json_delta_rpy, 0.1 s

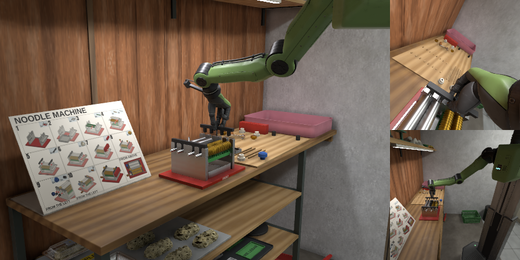R 420 -582 167, 2 4 -100, -51 -86 -5, 8, tips 15 34 124, 24 57 126, 6 57 125, -10 43 55. Base. Camera 290 828 469, 15 -96 -22, -99 -15 0

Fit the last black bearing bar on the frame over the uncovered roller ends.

{"arm": {"position": {"x": 0.1, "y": -0.3, "z": -2.5}, "rotation": {"roll": 0.3, "pitch": -0.2, "yaw": 0.0}, "grip": 0.00}}
